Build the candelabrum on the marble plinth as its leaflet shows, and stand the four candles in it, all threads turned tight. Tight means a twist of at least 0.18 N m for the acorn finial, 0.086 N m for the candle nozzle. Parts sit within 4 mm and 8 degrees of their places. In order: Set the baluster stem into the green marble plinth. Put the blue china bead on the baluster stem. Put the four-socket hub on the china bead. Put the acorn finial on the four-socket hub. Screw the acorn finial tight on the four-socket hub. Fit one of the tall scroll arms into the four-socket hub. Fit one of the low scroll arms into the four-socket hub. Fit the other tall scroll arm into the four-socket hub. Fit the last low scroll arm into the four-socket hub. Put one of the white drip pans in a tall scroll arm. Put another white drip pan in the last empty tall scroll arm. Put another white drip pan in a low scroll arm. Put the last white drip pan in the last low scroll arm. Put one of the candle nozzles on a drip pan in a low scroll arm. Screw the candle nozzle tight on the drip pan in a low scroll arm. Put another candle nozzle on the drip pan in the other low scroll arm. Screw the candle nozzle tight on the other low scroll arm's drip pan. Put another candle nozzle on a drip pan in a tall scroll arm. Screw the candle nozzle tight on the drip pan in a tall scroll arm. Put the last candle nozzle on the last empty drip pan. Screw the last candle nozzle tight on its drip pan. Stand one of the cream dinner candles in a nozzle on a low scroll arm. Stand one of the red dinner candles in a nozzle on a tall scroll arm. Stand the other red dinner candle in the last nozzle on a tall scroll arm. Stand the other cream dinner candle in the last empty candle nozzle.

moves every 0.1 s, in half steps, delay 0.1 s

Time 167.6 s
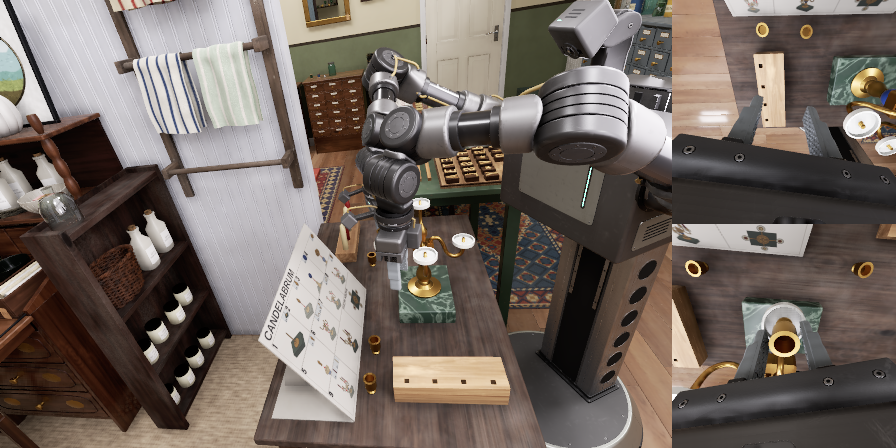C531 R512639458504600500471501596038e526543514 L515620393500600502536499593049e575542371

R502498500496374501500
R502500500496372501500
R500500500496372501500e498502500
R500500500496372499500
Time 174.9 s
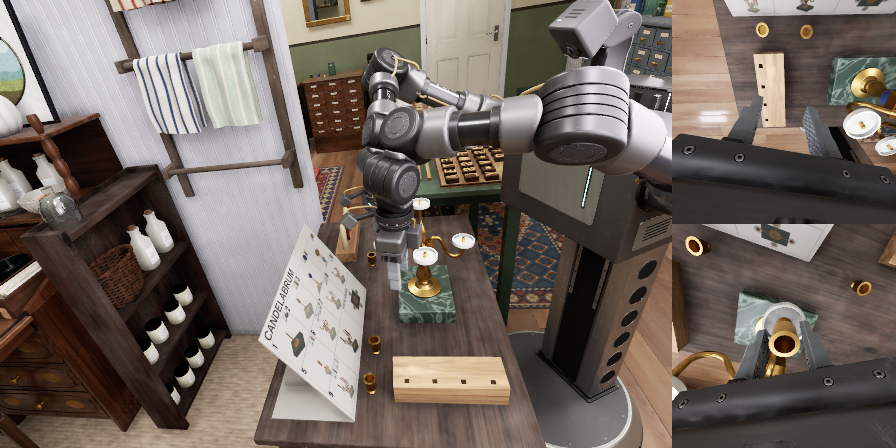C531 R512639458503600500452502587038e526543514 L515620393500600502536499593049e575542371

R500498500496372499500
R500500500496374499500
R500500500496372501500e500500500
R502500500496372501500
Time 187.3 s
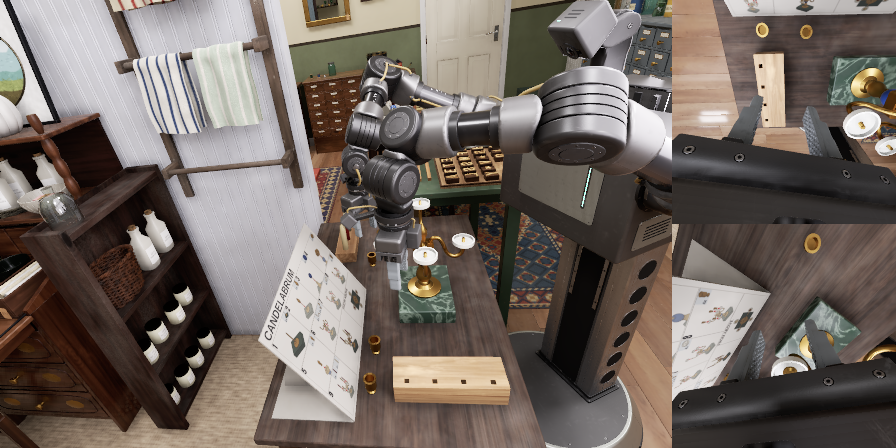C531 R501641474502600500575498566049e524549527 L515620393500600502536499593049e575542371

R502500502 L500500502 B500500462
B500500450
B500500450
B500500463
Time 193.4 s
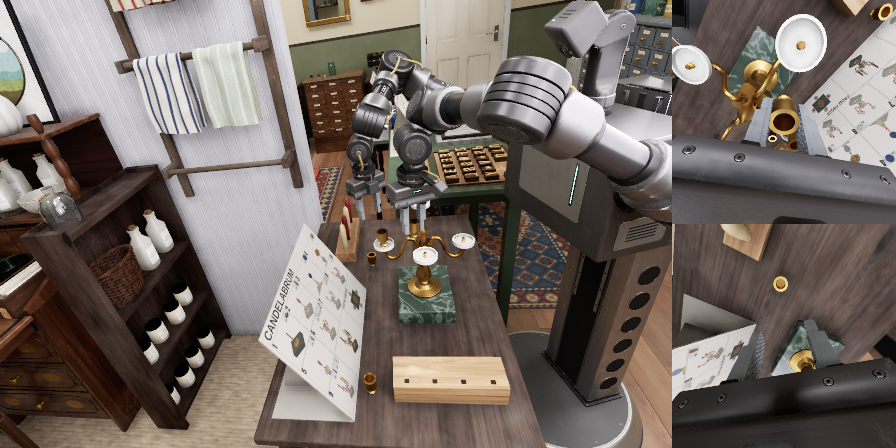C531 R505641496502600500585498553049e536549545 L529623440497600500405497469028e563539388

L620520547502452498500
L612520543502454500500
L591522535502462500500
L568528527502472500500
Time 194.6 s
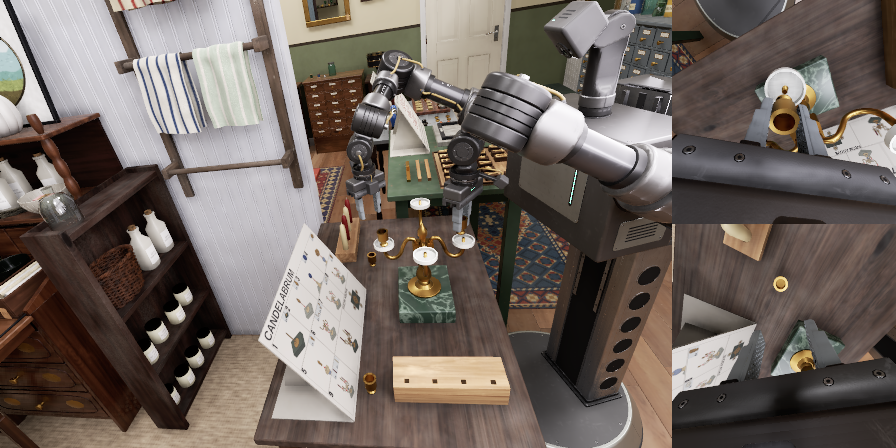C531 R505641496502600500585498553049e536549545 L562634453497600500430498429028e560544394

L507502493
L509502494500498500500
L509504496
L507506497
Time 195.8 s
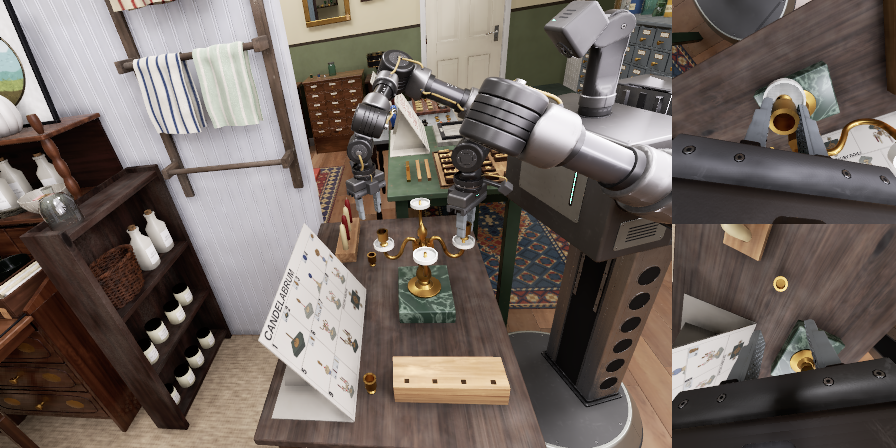C531 R505641496502600500585498553049e536549545 L564637451497600500430498429028e559546394

hold
hold
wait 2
L498488500
L496478501
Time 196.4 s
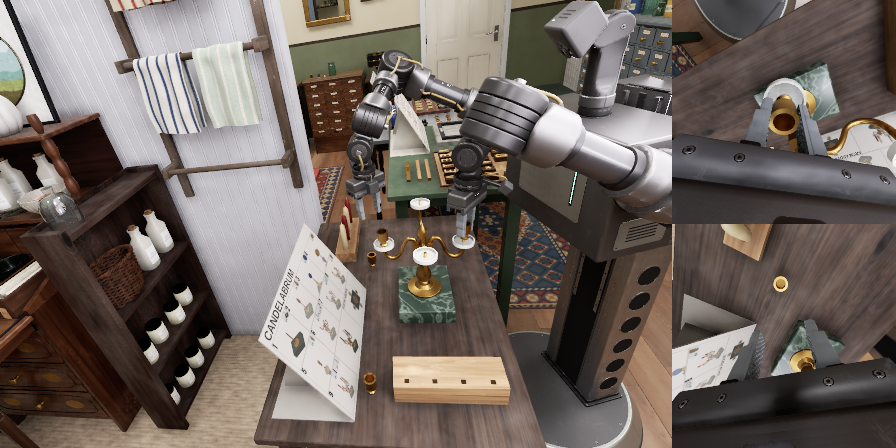C531 R505641496502600500585498553049e536549545 L564637451497600500430498428028e559546394

L489478504
L486488508500502500500
L488496508
hold
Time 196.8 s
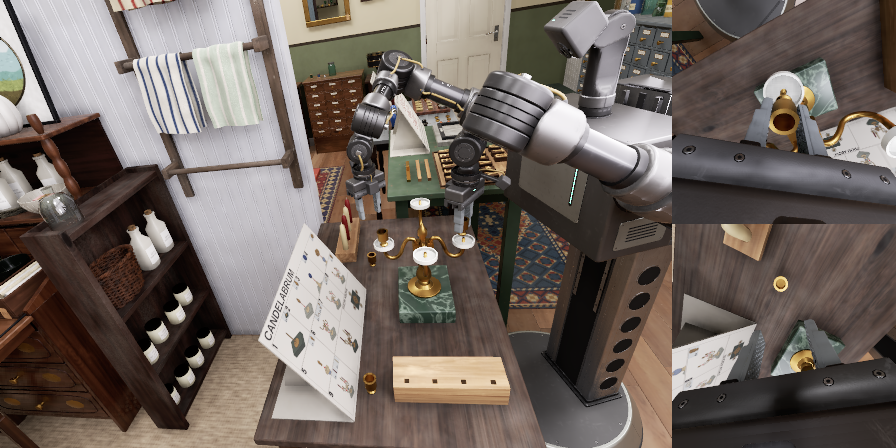C531 R505641496502600500585498553049e536549545 L562634452497600500430498428028e560544394

hold
L500498498
hold
L502500498
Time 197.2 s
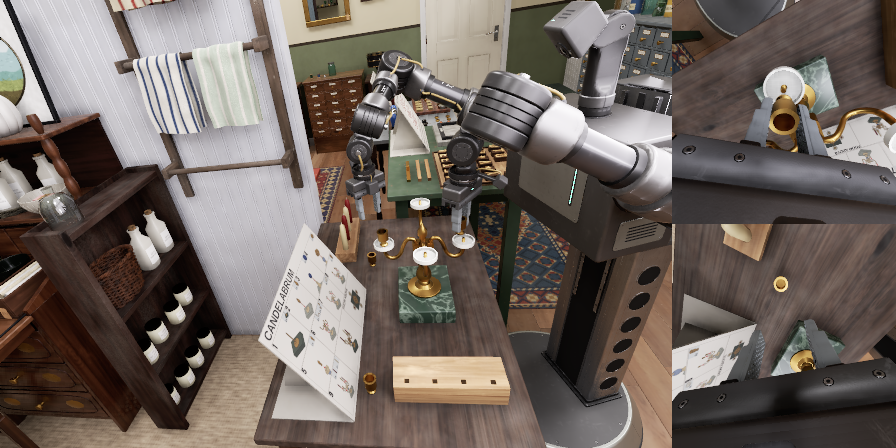C531 R505641496502600500585498553049e536549545 L561634453497600500430498429028e560544394

L507502497
L509504496
L509502494
L509504496
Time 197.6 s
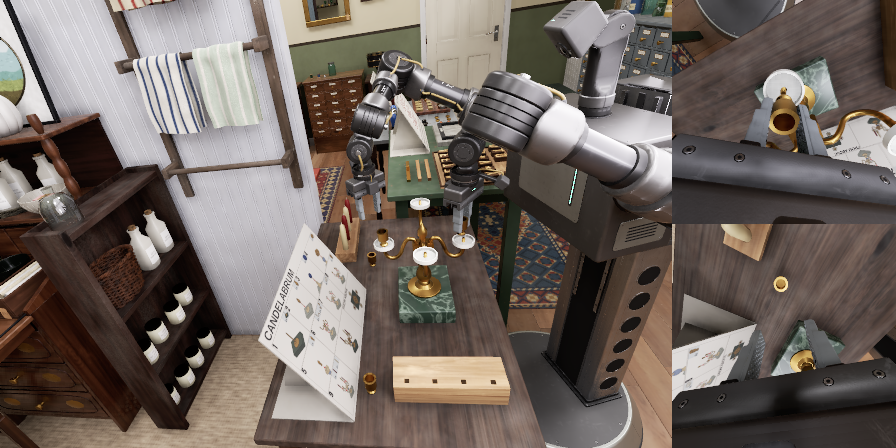C531 R505641496502600500585498553049e536549545 L562634452497600500430498429028e560544394

L507506497500498498500
L504510499
L502510498
L500510498
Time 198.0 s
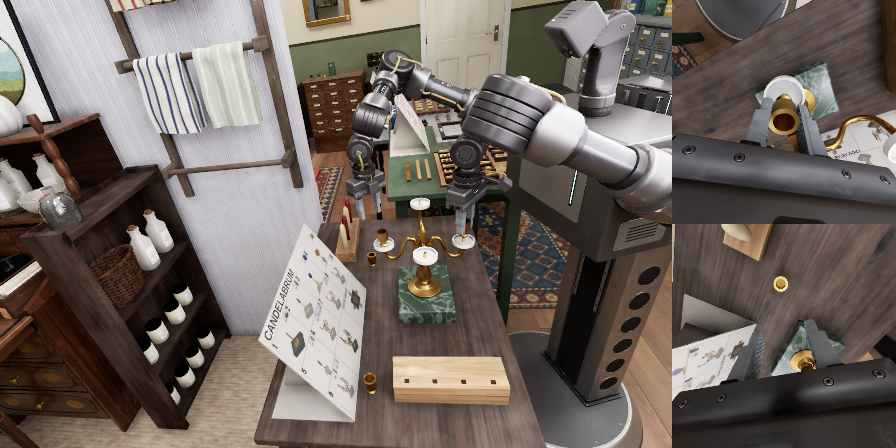C531 R505641496502600500585498553049e536549545 L563635451498600500430499428028e560545393

L500510498
L500512500
L500512500
L500500500
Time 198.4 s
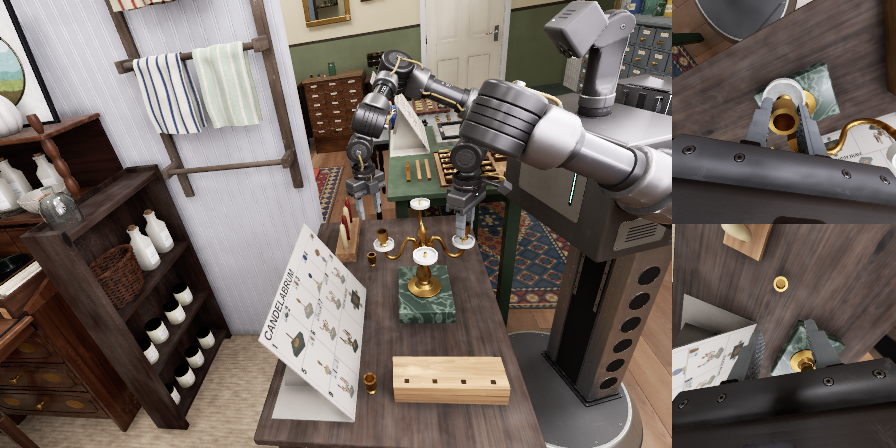C531 R505641496502600500585498553049e536549545 L564637451498600500430499428028e559546393

hold
hold
L500500500
hold
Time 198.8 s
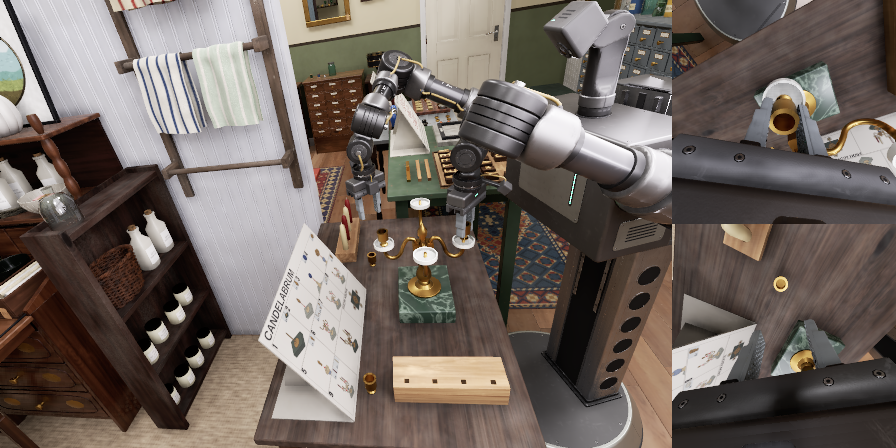C531 R505641496502600500585498553049e536549545 L564637451498600500430499429028e559546393

hold
L500490500
L498480502
L493478505502502502500
L488486508
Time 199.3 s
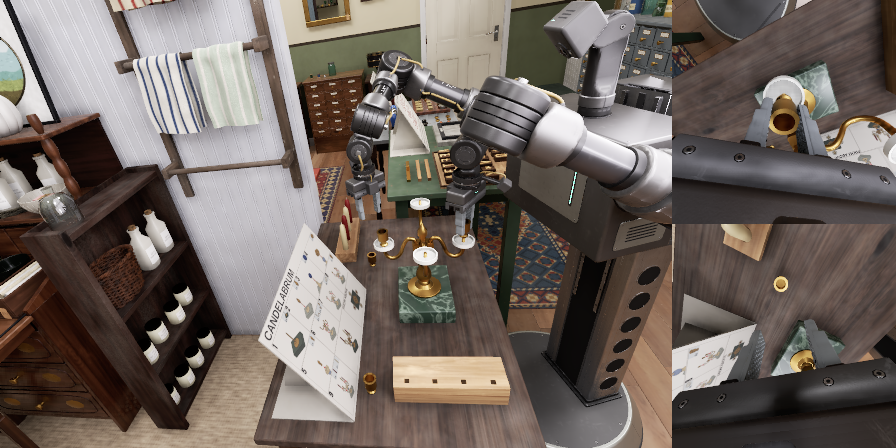C531 R505641496502600500585498553049e536549545 L563635451498600500430499428028e559545393

L489494506
hold
hold
hold
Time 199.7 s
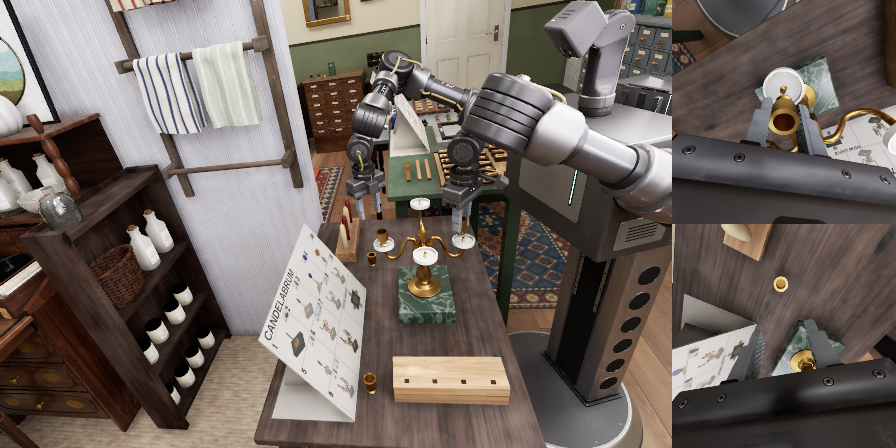C531 R505641496502600500585498553049e536549545 L561634452497600501430498429028e560544393

hold
L504500499
L507502497
L509504496
L509504496498498500500
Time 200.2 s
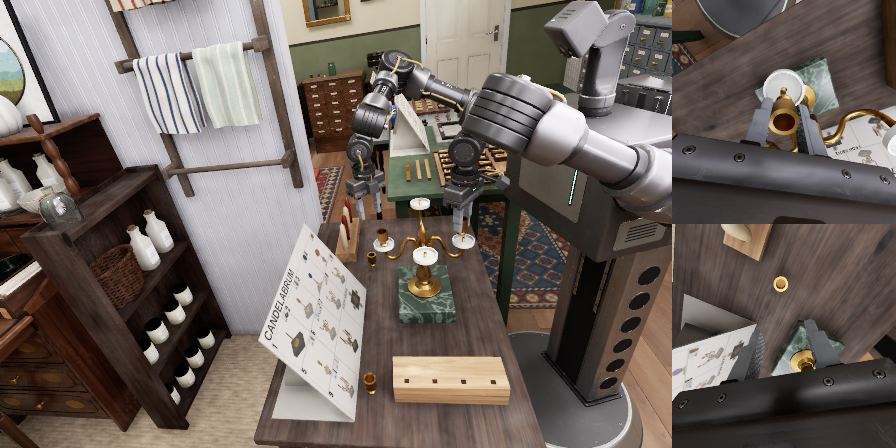C531 R505641496502600500585498553049e536549545 L562634452497600501429498429028e560544393

L509506496
L507508497
L502510498
L500510500
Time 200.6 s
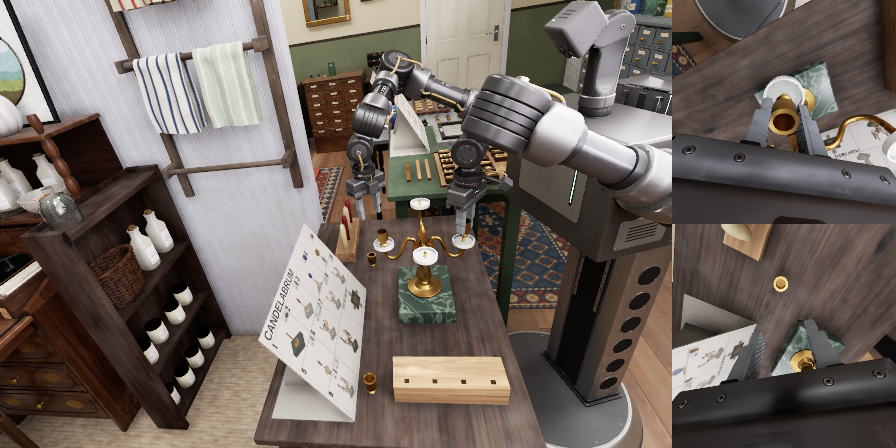C531 R505641496502600500585498553049e536549545 L564635451497600500430498429028e560545393

L500510500
L500510500
L500512500
L500512500
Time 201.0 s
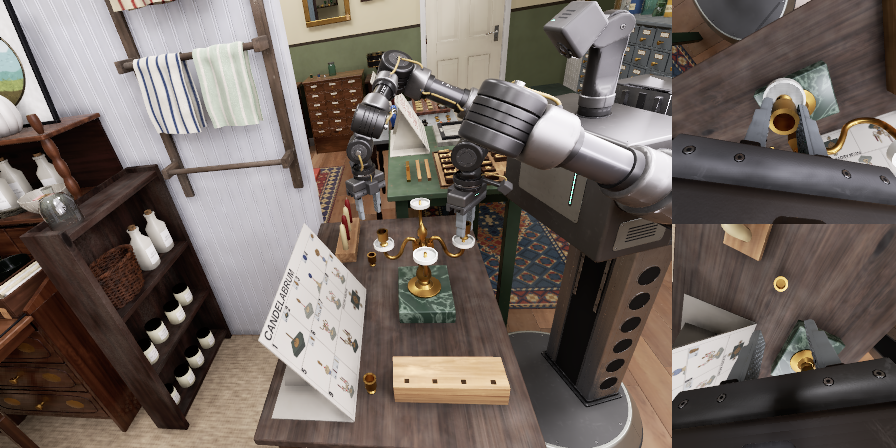C531 R505641496502600500585498553049e536549545 L564637451497600500430498429028e559546394

L500510500
L500508498
L502506500
L500498500
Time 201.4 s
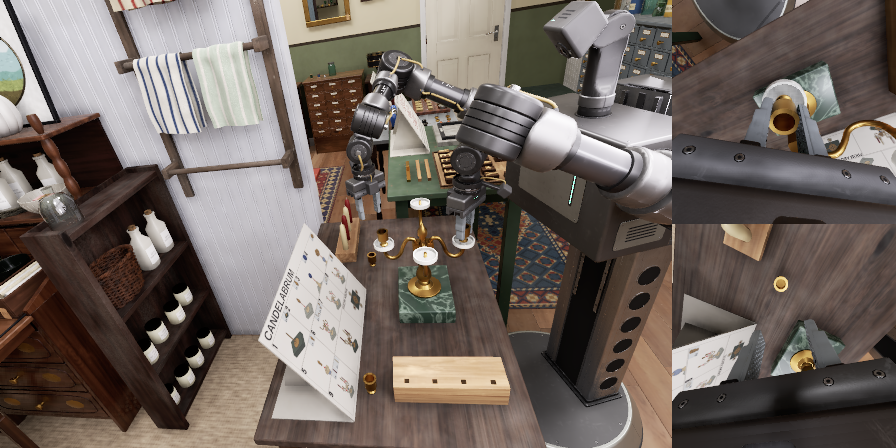C531 R505641496502600500585498553049e536549545 L563639451497600500430498429028e558548394

L500498500
hold
hold
hold
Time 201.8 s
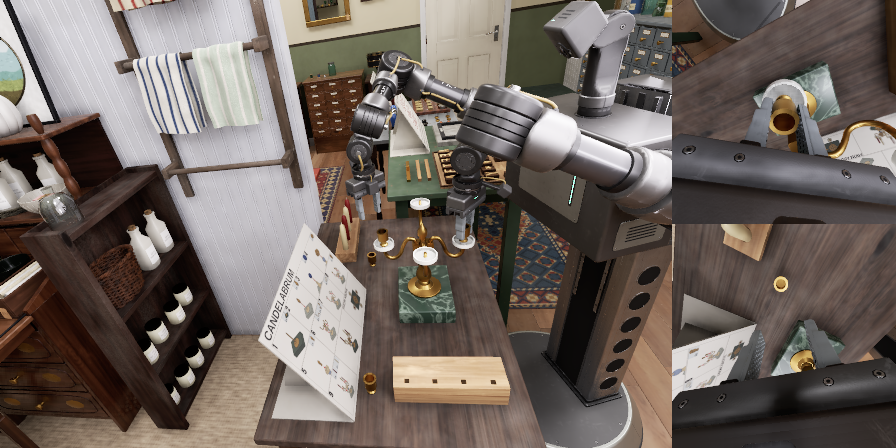C531 R505641496502600500585498553049e536549545 L563639451497600500430498429028e558548394

hold
L502500498500532500500
L502500498498566500500
L502500500498598500500
L502500500496616499500e506488501
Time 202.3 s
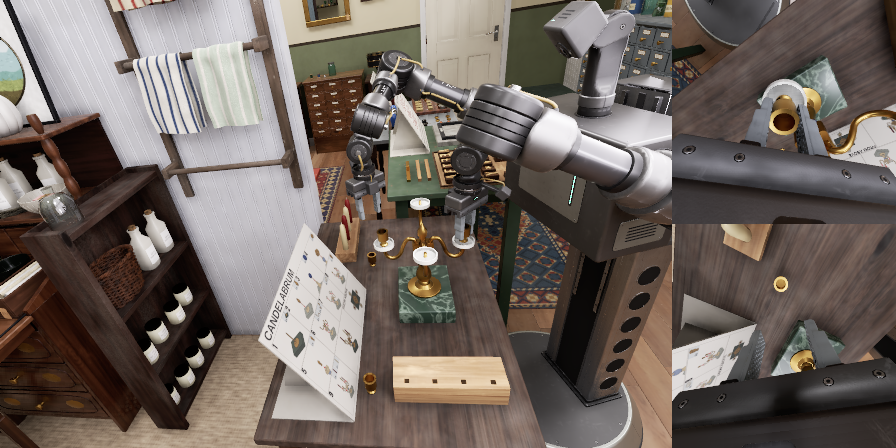C531 R505641496502600500585498553049e536549545 L563639451497600500417497444028e558548394

L502500498496624499500
L502500498496626499500
L502500500496626499500
L502500500496626499500e508488503
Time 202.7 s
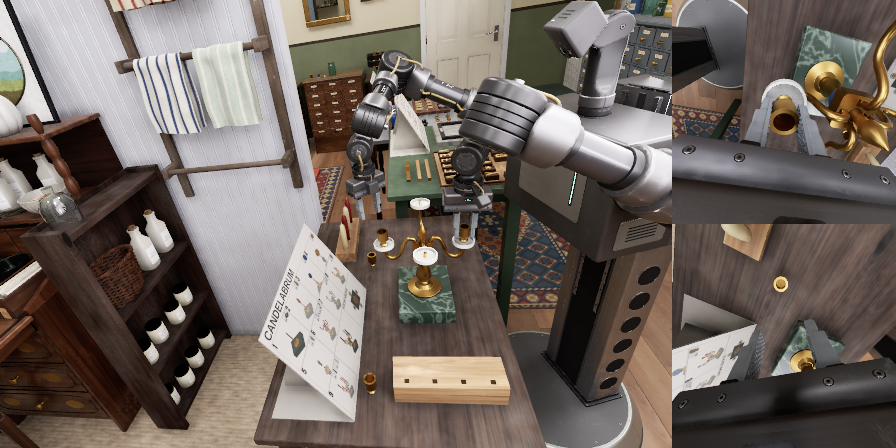C531 R505641496502600500585498553049e536549545 L563639451496600500403496523028e559546394

L502500498496626499500
L502500498496628499500
L502500498496628499500e506492503
L502500498494628499500
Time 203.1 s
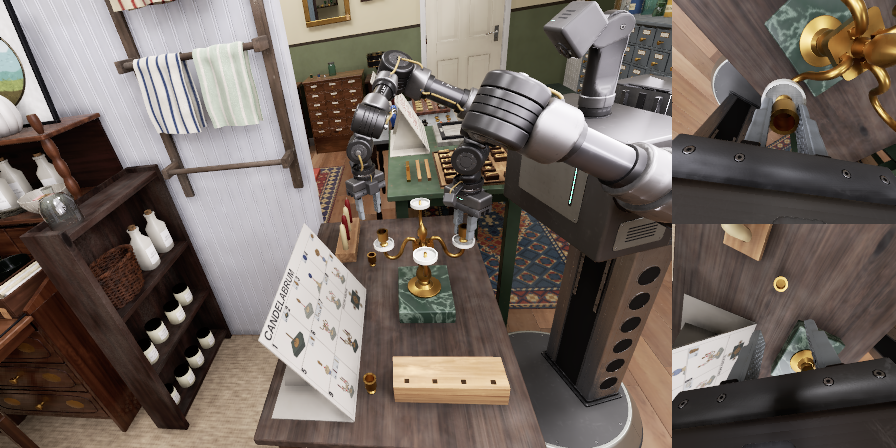C531 R505641496502600500585498553049e536549545 L563639451496600501455498589028e560544395

L502500500494628499500
L502500500496626499500e508488503
L502500500496628499500
L500500498496626499500
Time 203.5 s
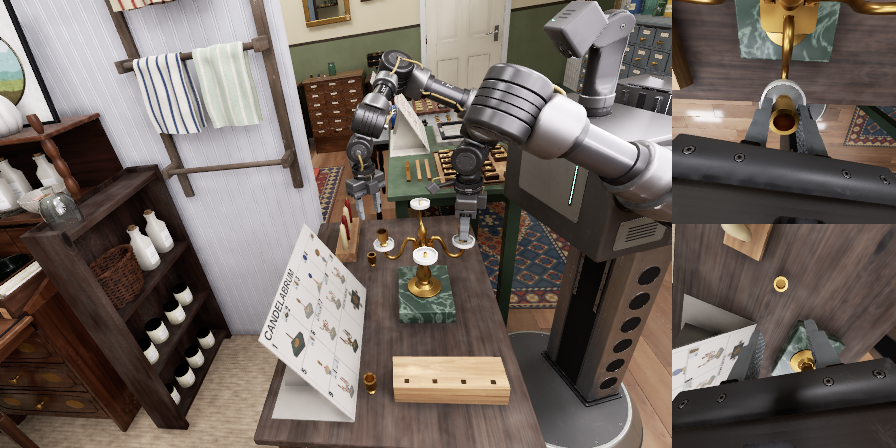C531 R505641496502600500585498553049e536549545 L563639451496600500530501595028e562541396

L502500498496626499500e508490503
L502500498496626499500
L502500500494628499500
L502500500494626499500e509490506
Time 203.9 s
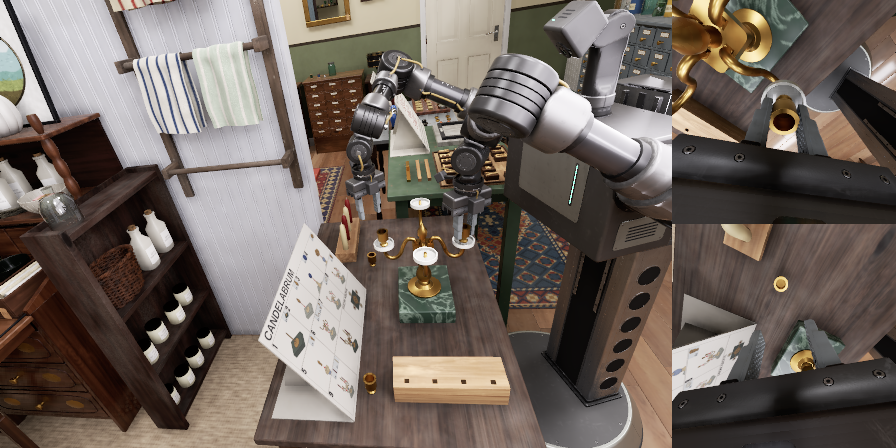C531 R505641496502600500585498553049e536549545 L563639451496600501596503527028e563539396

L502500500496626499500
L502500498496626499500
L502500498496628499500e507488505
L502500498496626499500
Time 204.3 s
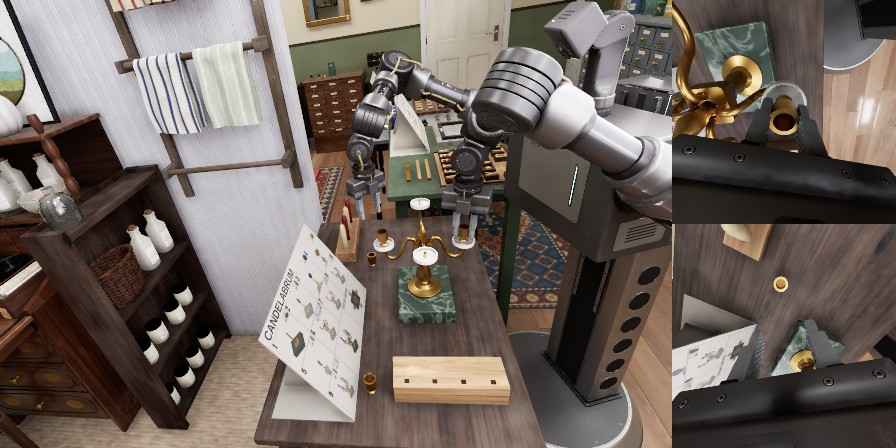C531 R505641496502600500585498553049e536549545 L563639451496600500588503453028e565537397

L502500500496628499500
L502500500496622499500e509490506
L502500498496604499500
L502500498496580499500
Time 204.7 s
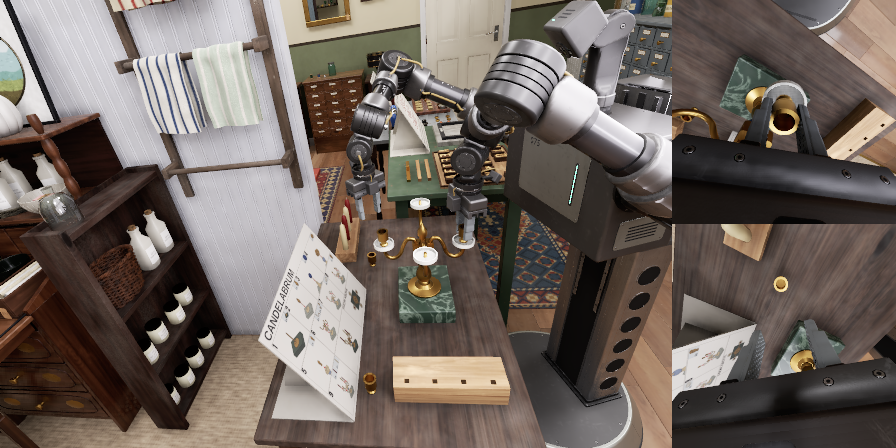C531 R505641496502600500585498553049e536549545 L563639451496600500520501402028e566535398

L502500498498548500500
hold
hold
hold
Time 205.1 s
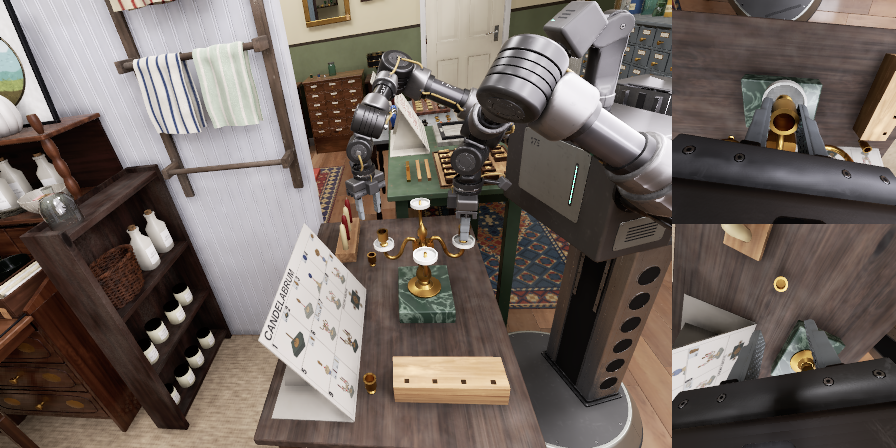C531 R505641496502600500585498553049e536549545 L563639451496600500472499404028e567534399

L502500500500498498510
hold
hold
L500500498500500500500
L500500500500482500500
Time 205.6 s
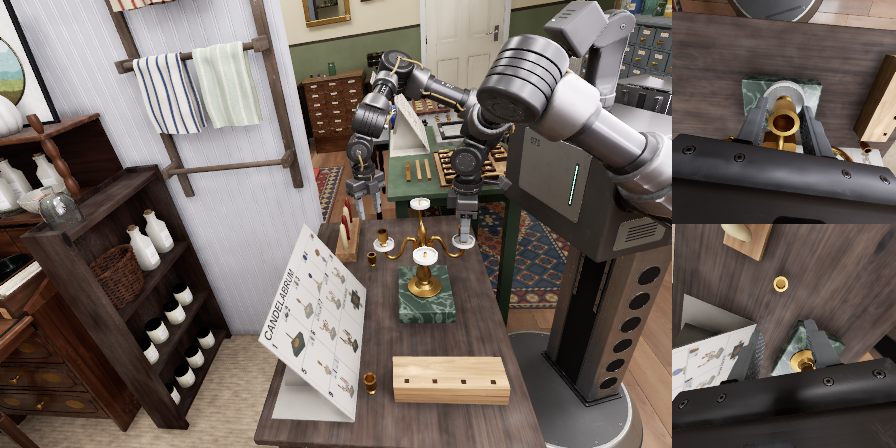C531 R505641496502600500585498553049e536549545 L564639451497600500473500404038e567534399

L500500500502452500500
L500500500502420500500
L500498498502394500500e496506497
L500498500504378501500
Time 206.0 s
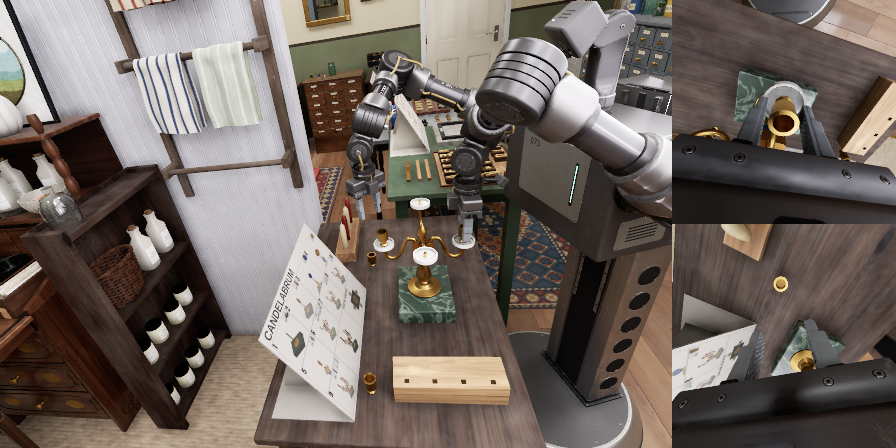C531 R505641496502600500585498553049e536549545 L564639451497600500501500400038e566535398

L500500500504374501500
L500500500504374501500e492508497
L500500500504374499500
L500500500504374501500
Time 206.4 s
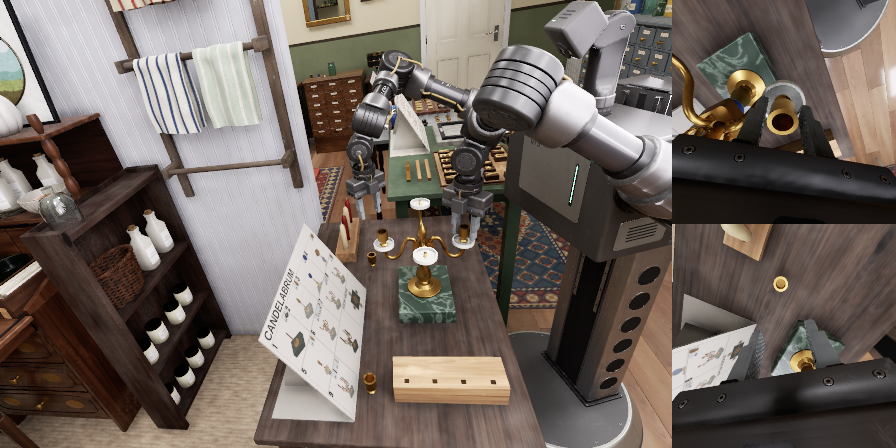C531 R505641496502600500585498553049e536549545 L564639451497600500576502435038e565537397

L500500500504372501500e493510495
L500500500504372501500
L500500500504374501500
L500500500504374501500e492508497
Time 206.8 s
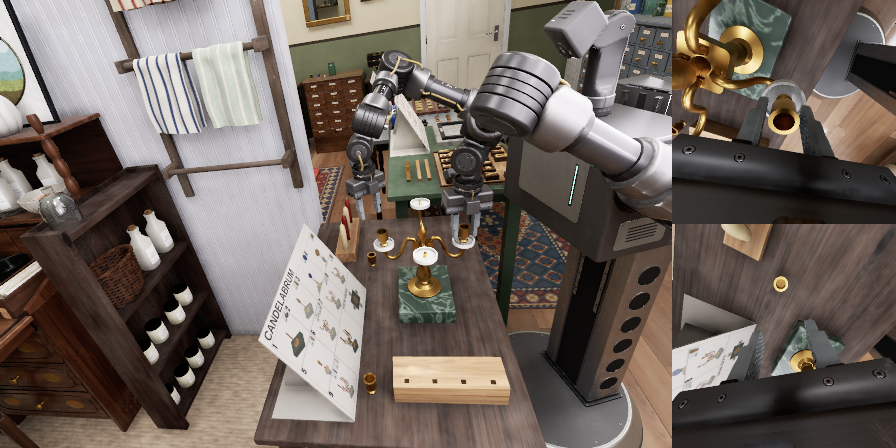C531 R505641496502600500585498553049e536549545 L563639451497600500599503516038e563539397

L500500500504374499500
L500500500504372499500
L502500500504372501500e494510497
L500500500502374500500
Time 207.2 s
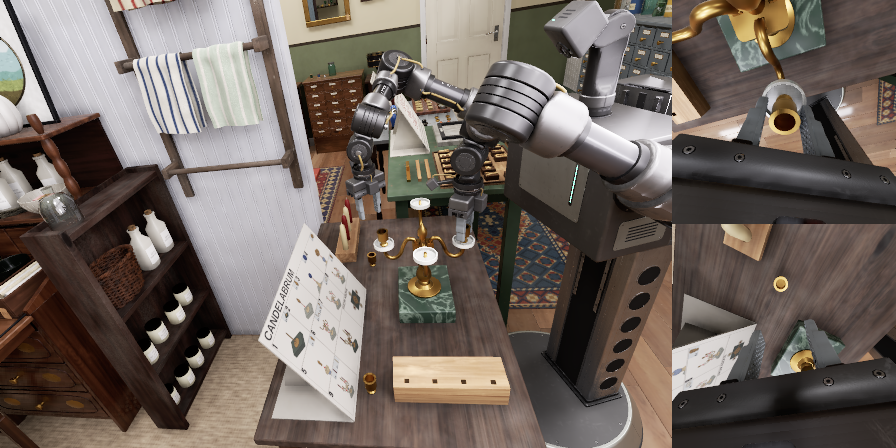C531 R505641496502600500585498553049e536549545 L563639451497600501550501586038e562542395

L500500500502374500500
L502500500504374499500e494508497
L500500500504374501500
L500500498504372501500
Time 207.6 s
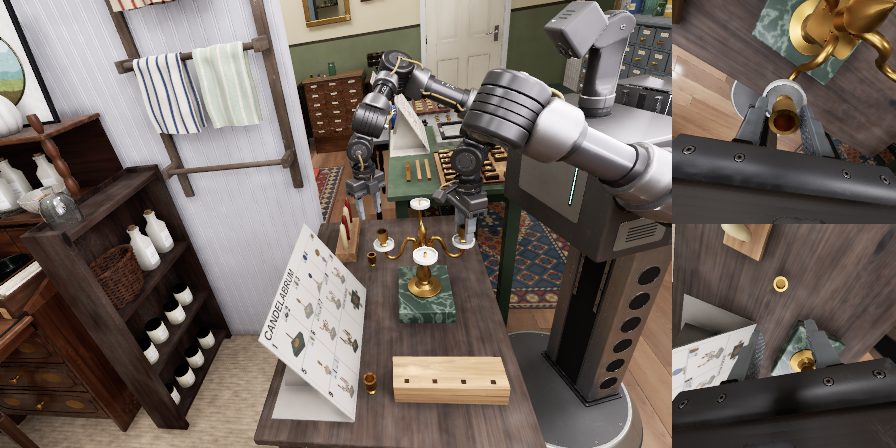C531 R505641496502600500585498553049e536549545 L563639451497600500467499594038e560544395

L500500500504372501500
L500500500504374499500e494508497
L500500500504374499500
L500498500504374501500
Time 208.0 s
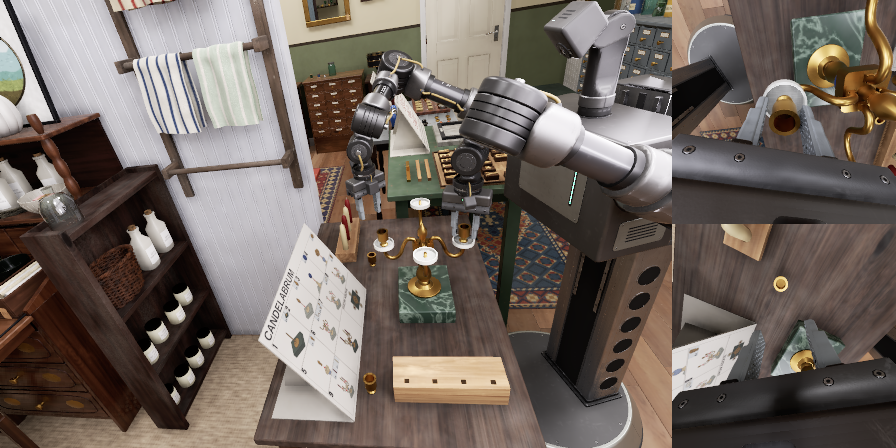C531 R505641496502600500585498553049e536549545 L563639451497600500406497535038e559546395

L502500500504372501500
L502500500504386501500
L500500498502406498500e498506500
L500500500502436498479
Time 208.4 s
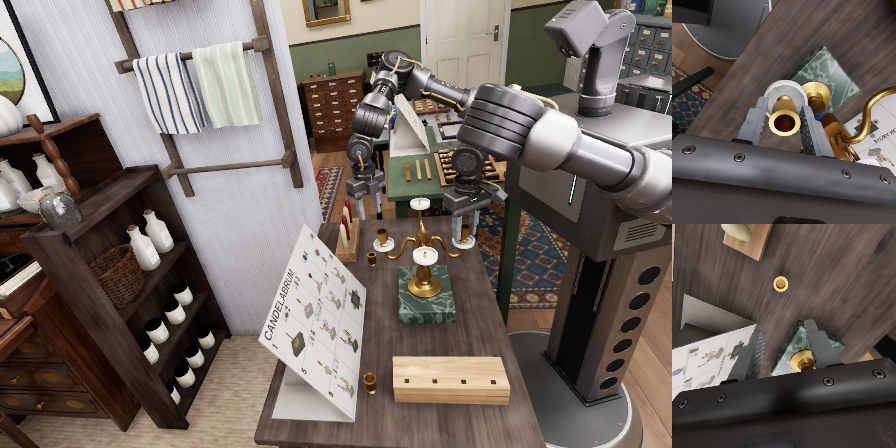C531 R505641496502600500585498553049e536549545 L564639451496600500412497453038e558548394

L500500500500470500500
L500500500500492500500
hold
hold
